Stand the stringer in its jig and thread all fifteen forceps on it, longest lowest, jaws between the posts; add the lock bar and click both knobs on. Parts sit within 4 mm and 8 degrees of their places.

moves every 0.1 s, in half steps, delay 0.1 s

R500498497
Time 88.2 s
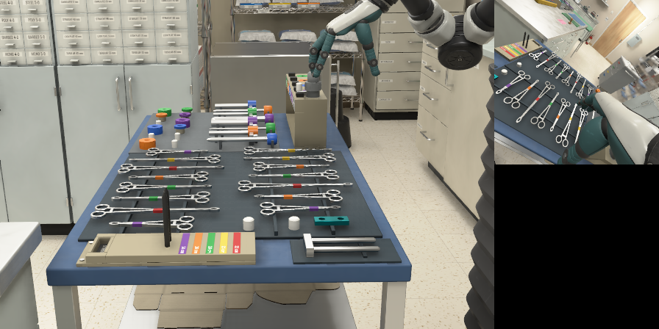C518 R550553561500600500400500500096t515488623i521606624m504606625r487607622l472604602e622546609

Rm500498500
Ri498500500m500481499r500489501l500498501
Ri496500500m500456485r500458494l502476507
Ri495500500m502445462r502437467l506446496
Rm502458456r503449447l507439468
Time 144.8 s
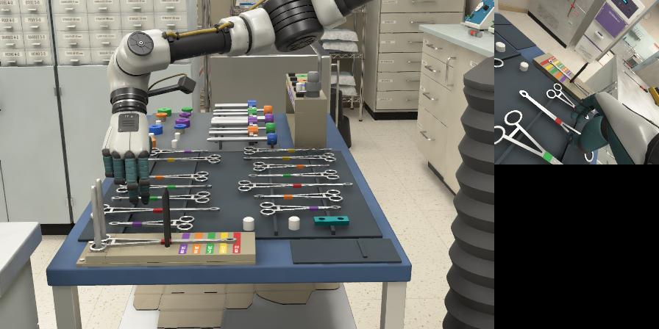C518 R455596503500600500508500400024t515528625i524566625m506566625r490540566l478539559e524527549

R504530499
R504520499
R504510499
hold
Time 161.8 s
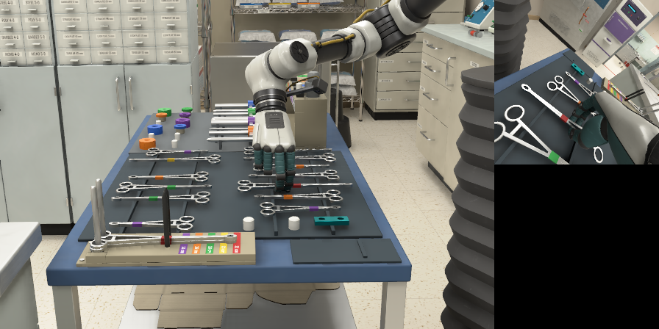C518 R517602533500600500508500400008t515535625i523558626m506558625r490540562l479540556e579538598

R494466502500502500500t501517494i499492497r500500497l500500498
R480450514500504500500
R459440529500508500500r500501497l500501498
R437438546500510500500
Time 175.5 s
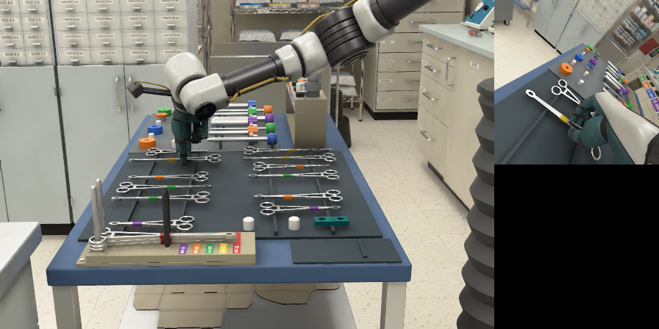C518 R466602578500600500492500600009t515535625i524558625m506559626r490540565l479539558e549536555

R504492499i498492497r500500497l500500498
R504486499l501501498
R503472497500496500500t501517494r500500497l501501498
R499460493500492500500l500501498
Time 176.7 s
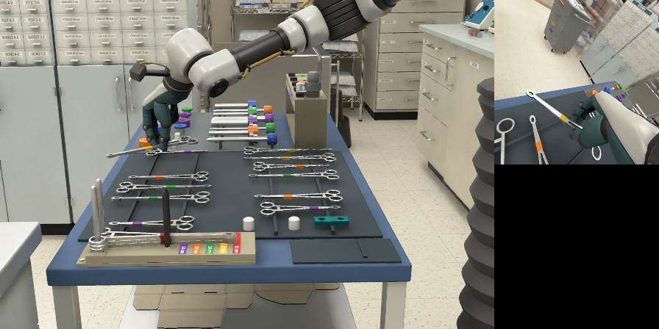C518 R454589560500600500433500574008t515535625i523558625m507559626r490541557l478541551e549524565

R472474408498410501500r500502499
R478474409498410501500
R485474411498412501500
R490474414498414501500
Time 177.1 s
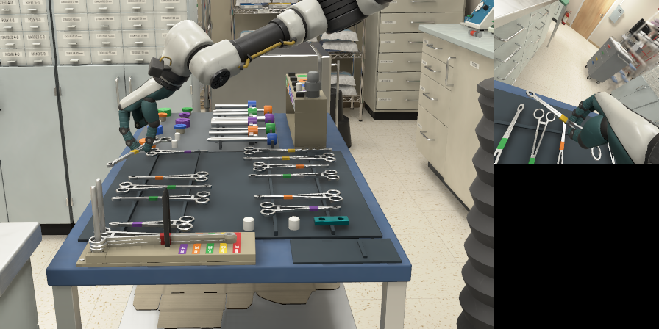C518 R448585543500600500403500525008t515535625i523558625m507559626r490543556l478542551e548520566

R498474418500418500500
R506476424500420500500
R514478430500424500500
R517478436498424501500
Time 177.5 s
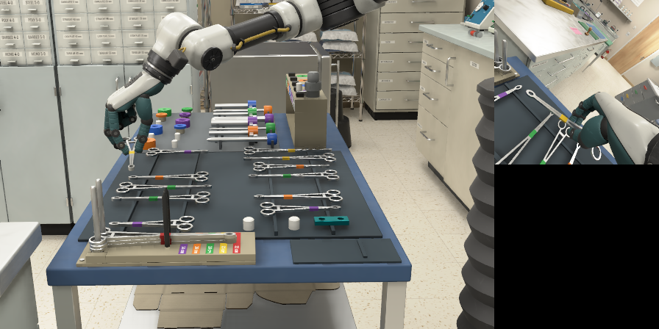C518 R447581528500600500404500473008t515535625i523558625m507559626r490543556l478542551e546520564

R522478439498424501500
R526478441499420498500
R533476443500418500500
R537474445500414500500
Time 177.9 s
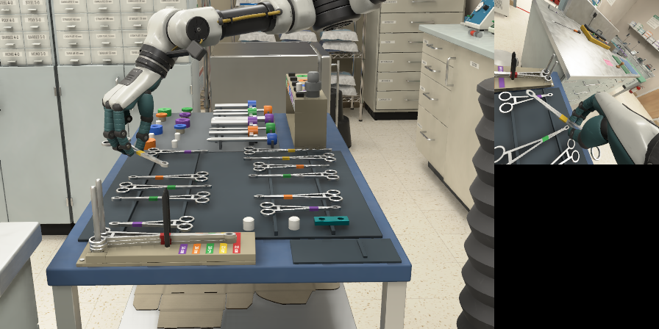C518 R450578517500600500428500431008t515535625i523558625m507559626r490543556l478542551e543521560

R541474452500412500500
R540476458500414500500
R541478465500420500500
R535482473500434500500
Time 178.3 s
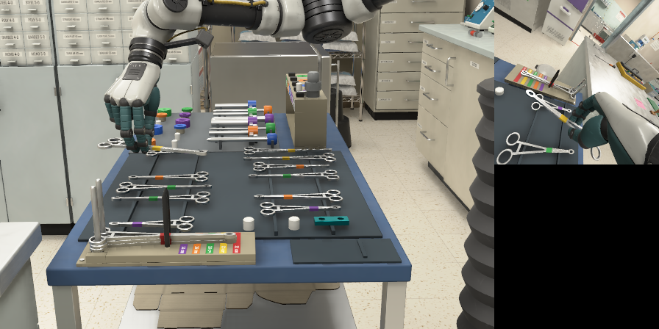C518 R457574508500600500475500403008t515535625i523558625m507559626r490543556l478542551e538525551

R524486485500456500500
R515490493500476500500
hold
R506494500502498499500
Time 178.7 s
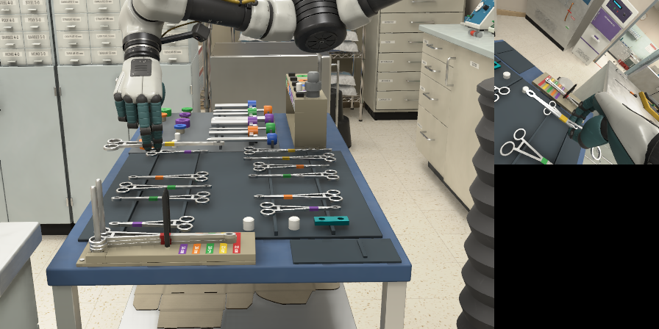C518 R461572504500600499507499400008t515535625i523558625m507559626r490543556l478542551e535526543

hold
hold
R504496499500500500500
R505496496
R504494492
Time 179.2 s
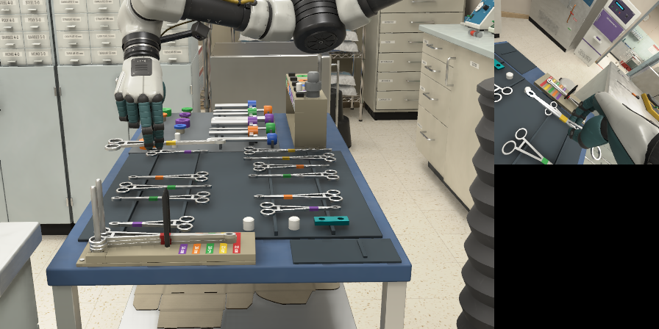C518 R462572504501600500508500400008t515535625i523558625m507559626r490543556l478542551e534526543

R504492473
R503490448500502500500
R504488418
R502484397501504502500
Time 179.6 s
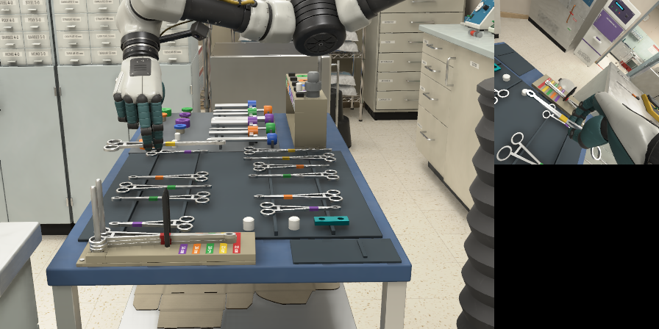C518 R462571500501600500508500400008t515535625i523558625m507559626r490543556l478542551e534528540

R501486384501504502500
R501490384501504502500i499494498m499491496
R501506399500504500500
R501528423
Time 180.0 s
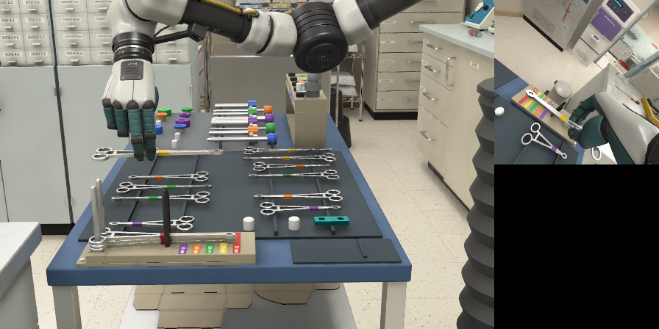C518 R461570480500600500506500400008t515535625i523558625m507559626r490543556l478542551e532533525

R502556453
R503580479
R505592493
R506590500
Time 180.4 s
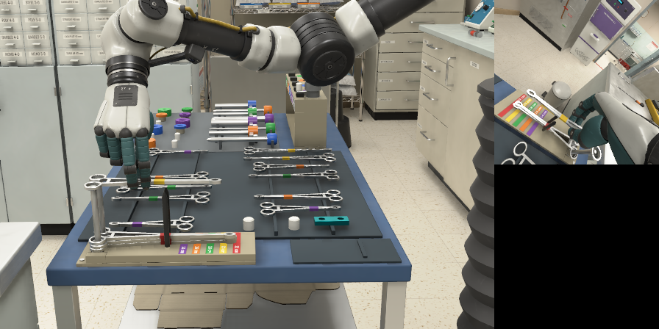C518 R461579469501600500505500400008t515535625i524558625m507559626r490543556l478542551e533537514

R504574502
R503554500
R503532500
R503514500
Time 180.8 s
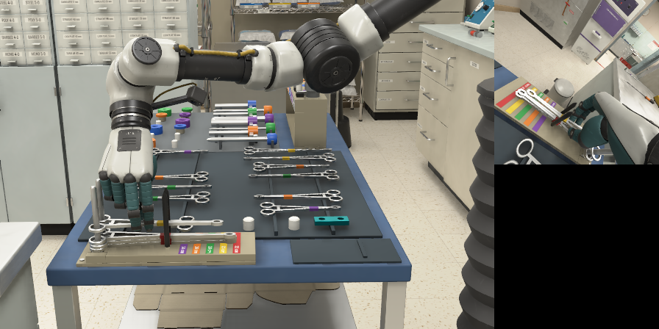C518 R461594469501600500505500400008t515535625i524558625m507559626r490543556l478542551e534538510

hold
hold
hold
R504496499t500509497i500496499m499495498
Rt500499500i500499500m500499500
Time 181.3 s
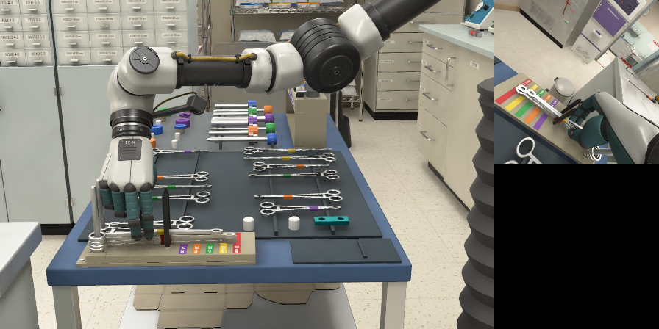C518 R461597469501600500505500400008t515535625i524558625m507559626r490543556l478542551e534538509

Rt500498500i500502500m500502500
R506492500t500496500i500504500m500504500
R506488500t500491499i500511499m500510499r500499502l500499501
R504478502i500509500r500496503l501497503
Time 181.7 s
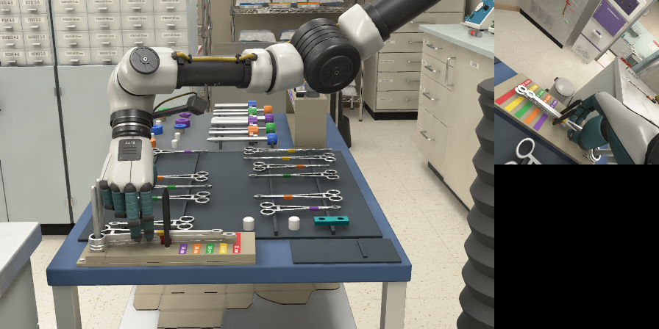C518 R461597469500600500505500400015t515532625i524561625m506562626r490543556l478542551e534538509

R503454500t500495500i500506500m500505500r500499505l500498505
R504428502r500499503l500499503
R506408510r500501505l500500502
R509406526l501500502
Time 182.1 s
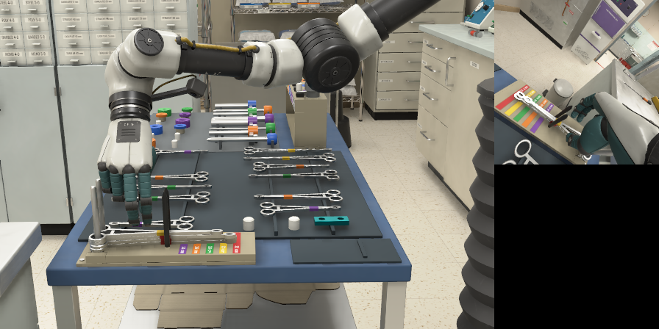C518 R461588469500600500505500400029t515525625i524569625m506568626r490541561l478539555e534538512

R512428555500498500500r500501503
R520464583r500500502
R526500611l500500502
R529520627499496498500
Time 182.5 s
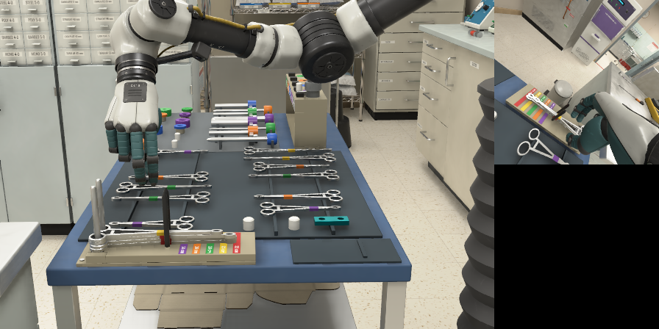C518 R463577480500600500506500400028t515525625i524569625m506568626r490541564l479539557e534537524

R531530636r500499501l500500502
R531534636500496500500
R531534636500496500500
R531532636500496500500
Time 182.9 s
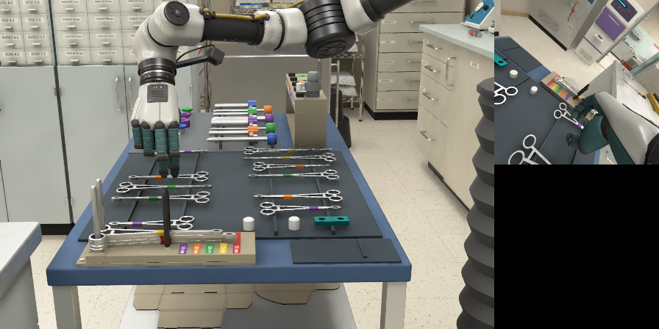C518 R468583505500600500508500400028t515525625i524569625m506568626r490540566l479539559e539530548

R531532636500496500500
R530532632
R527528616500496500500
R524524597
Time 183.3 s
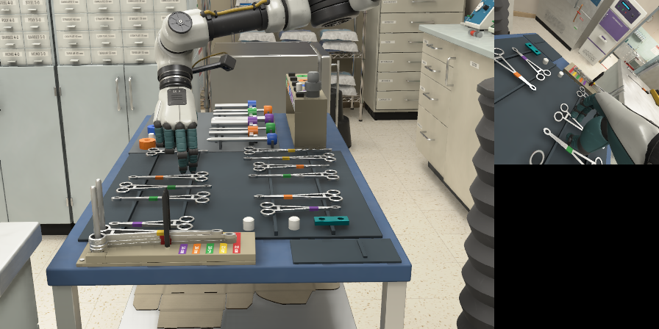C518 R473590530500600500510500401028t515525625i524569625m506568626r490540566l479539559e543518561

R519514563
R513506537
R508498512
R504496502500500500500
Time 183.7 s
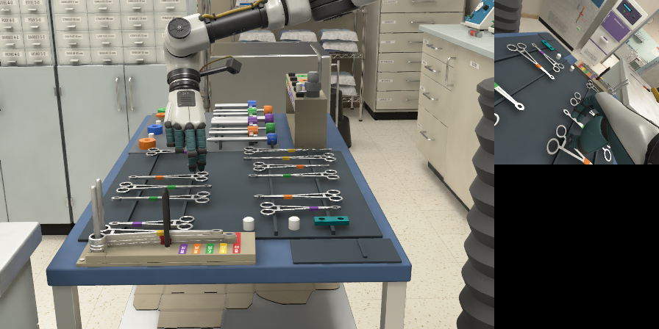C518 R476593542500600500511500401028t515525625i524569625m506568626r490540566l479539559e544516564

hold
hold
R506496498
hold
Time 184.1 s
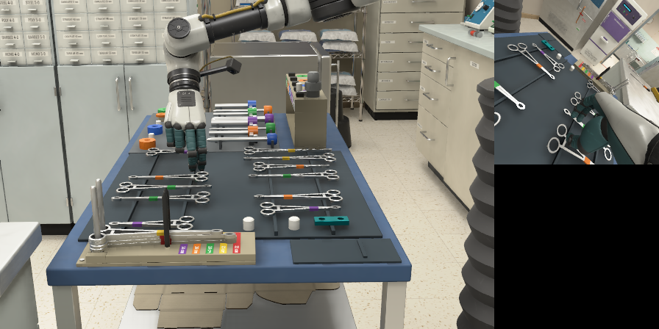C518 R476593542500600500511500401028t515525625i524569625m506568626r490540566l479539559e544516564

hold
hold
B500501496
B501503485
B501506469
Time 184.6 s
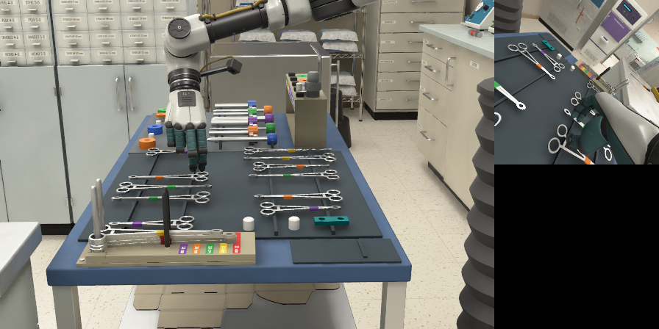C518 R476593542500600500511500401028t515525625i524569625m506568626r490540566l479539559e544516564

R506494498 B502508452
B502511440
B503512431
B503513426
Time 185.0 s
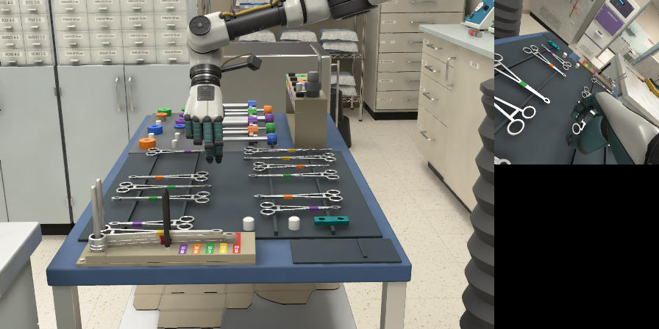C518 R484593555500600500502500400028t515525625i524569625m506568626r490540566l479539559e556515572

B503513426
B502512432
B502510443
B502508456
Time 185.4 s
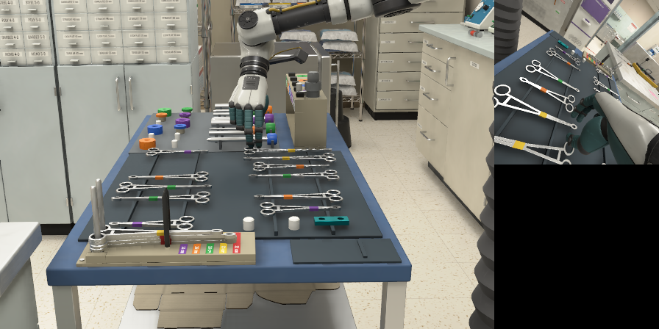C518 R508593583500600500479500402028t515525625i524569625m506568626r490540566l479539559e579516581

B501505471
hold
hold
hold
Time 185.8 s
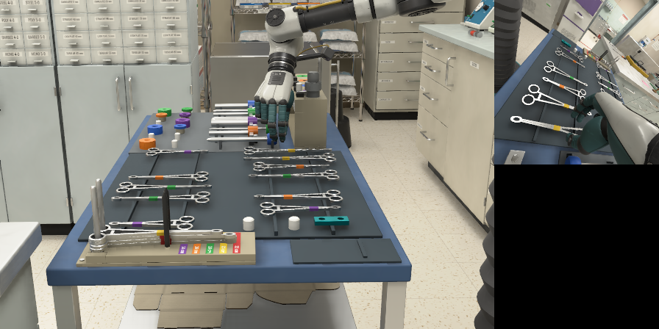C518 R520593592500600500470500405028t515525625i524569625m506568626r490540566l479539559e590516584

hold
hold
hold
hold
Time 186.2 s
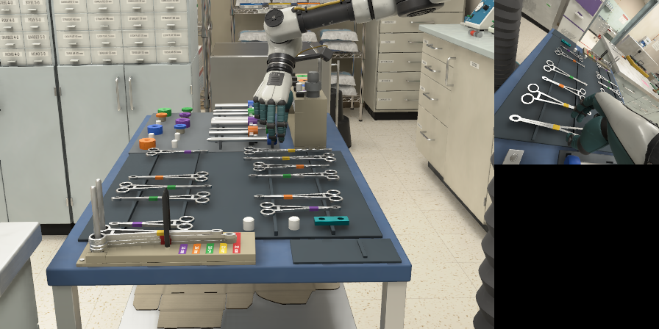C518 R519593592500600500470500405028t515525625i524569625m506568626r490540566l479539559e590516584

hold
hold
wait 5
R505500496
R503506497
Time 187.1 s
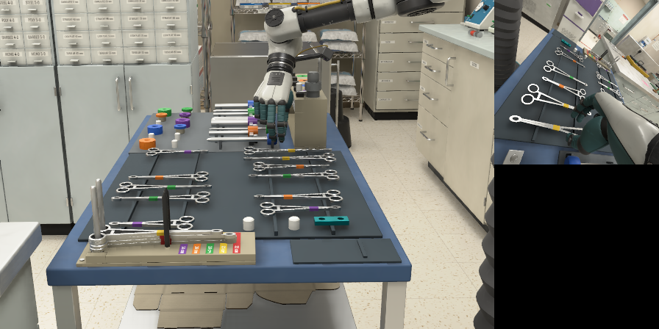C518 R519593592500600500470500405028t515525625i524569625m506568626r490540566l479539559e590516584

R503518497
R502530499
R500534497
R500530497
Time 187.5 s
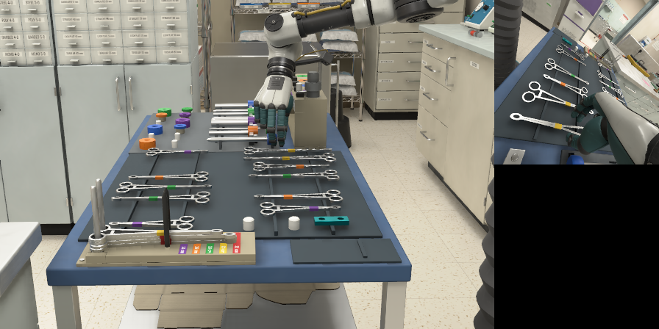C518 R519597592500600500470500405028t515525625i524569625m506568626r490540566l479539559e589520582

R502518496
R503510495
hold
hold
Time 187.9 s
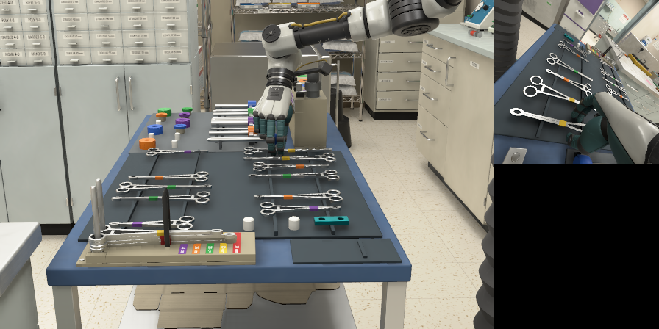C518 R519602592500600499470500405028t515525625i524569625m506568626r490540566l479539559e587525579

hold
Rt500506500i500495500m500494500
hold
Rt500506500i500495500m500494500
Rt500505500i500495500m500494500
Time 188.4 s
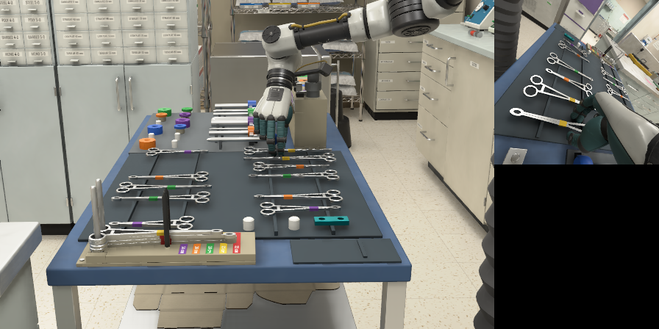C518 R519602592500600500470500405021t515529625i524565625m506564626r490540566l479539559e587525579

Rt500505500i500495500m500494500
Rt500500499i500495500m500499499
Ri500495500
Ri500495500
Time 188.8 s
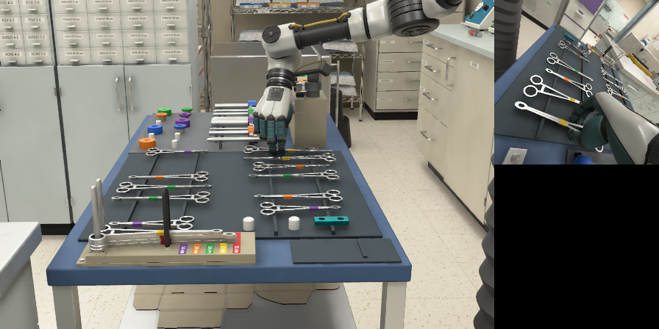C518 R519602592500600500470500405013t515532625i524559625m507560626r490540566l479539559e587525579

Ri500494500
Rt500499500i500494499
Rt500503500i499498499m500499500
Rt501510497i499497498m500496498r500500498l500500498
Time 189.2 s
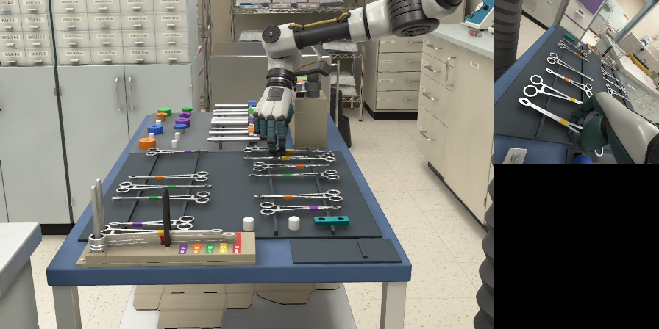C518 R519602592500600500470500405012t515530624i524554626m506561625r490540566l479539559e587525579

Rt501515496i498496498m499494498r500500497l501500497
R505492496
R505486496i498493497m500494498r500500497l501501497
R500472494i498492497r500500497
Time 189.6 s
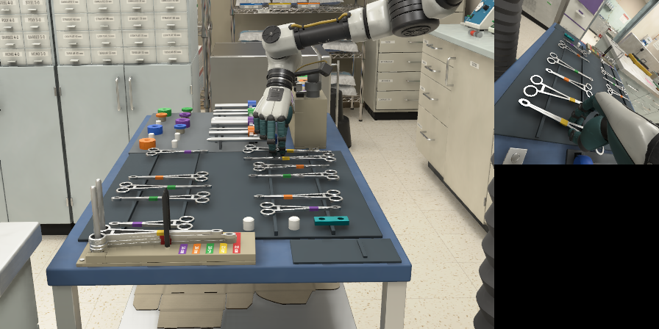C518 R519602592500600500470500405008t515534623i524555625m506559625r490540563l479539557e587525579

R495458488t502512497l500500498
R481446469500502500500t502513496r500500497l500500498
R466440450i499492497m499494498l500500498
R446442427500504500500t502514496r500501497l500501498
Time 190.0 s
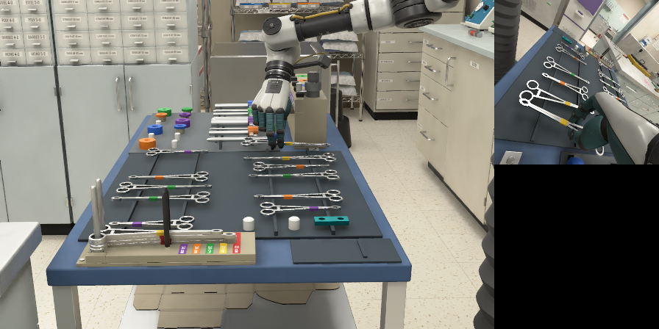C518 R517596590500600500470500405008t515534624i523554625m507558625r491540560l479540554e589520582

R431446412500504500500l500501498
R423450400500506500500
R419452398500506500500r499501499l500501499
R419452398500506500500
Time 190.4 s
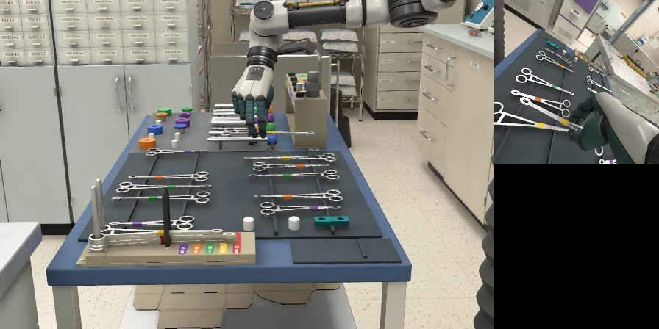C518 R506587576500600500467500405008t515534624i524554625m506559625r491541557l479541552e585522580

R419452398500506500500
R420452400501506502500m500494497r500501499
R423454403501506502500
R432458413
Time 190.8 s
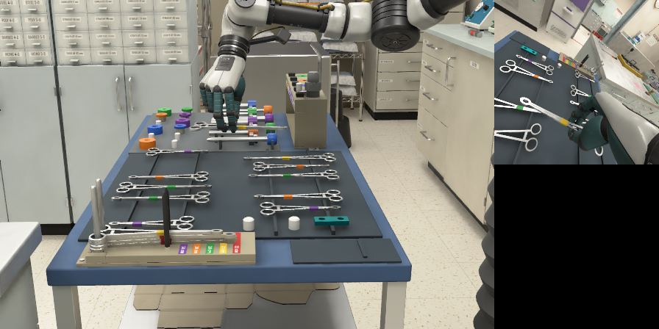C518 R492580560501600500464500407008t515534624i524554625m506559625r490542557l478541551e574531567

R445464426500504500500
R464476452
R482486473
R497492490
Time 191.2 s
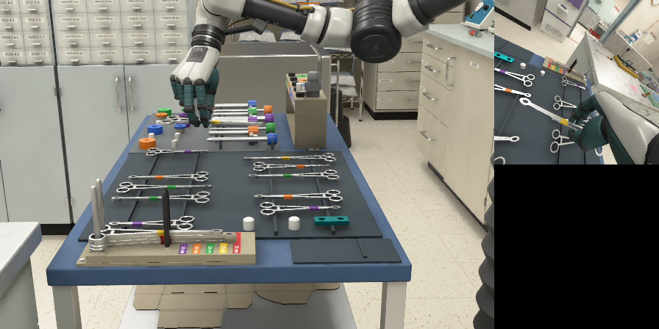C518 R480573544501600500461500408008t515534624i524554625m507558625r490542556l478541551e563533553

R502494496
hold
hold
hold
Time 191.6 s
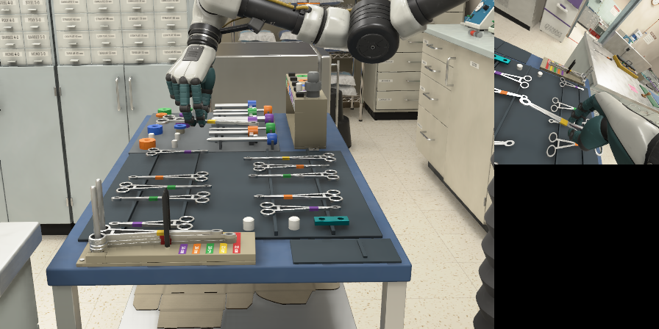C518 R478572542501600500461500408008t515534624i524554625m507558625r490542556l478541551e562533551

B500499505
B500497518
B501494537
B501491553
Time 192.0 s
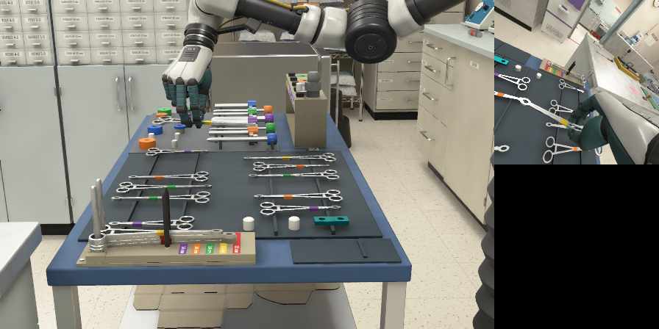C518 R476572538500600500464500407008t515534624i524554625m507558625r490542556l478541551e560533550

B501489563
B501489563
R504496499501500502500 B501491554
R506494498 B501493540
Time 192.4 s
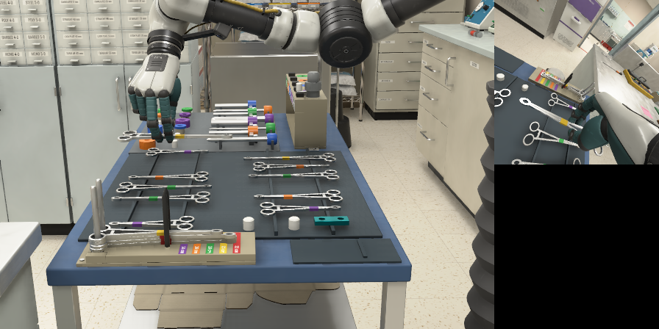C518 R464572513501600500480500402008t515534624i524554625m507558625r490542556l478541551e546532539

B501497520
hold
hold
hold
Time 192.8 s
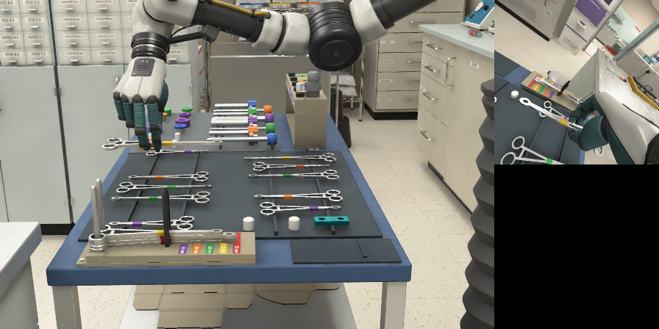C518 R461572504500600500486500401008t515534624i524554625m507558625r490542556l478541551e541533534

hold
hold
hold
hold
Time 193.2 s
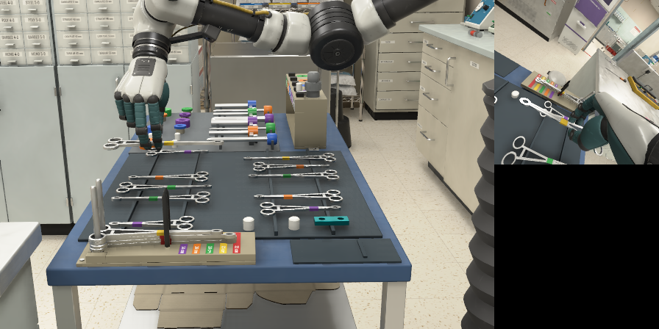C518 R462572504500600500486500401008t515534624i524554625m507558625r490542556l478541551e541533534

hold
hold
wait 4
R505494493
R504494483
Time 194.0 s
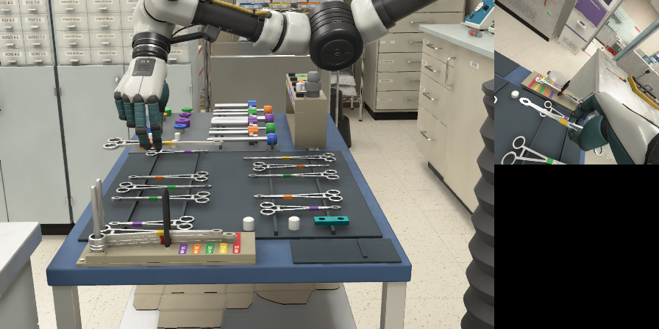C518 R462572504500600500486500401008t515534624i524554625m507558625r490542556l478541551e541533534

R505492459500498500500
R504488434t502514495i498493498m499494497
R505484407500496500500
R505484391500496500500
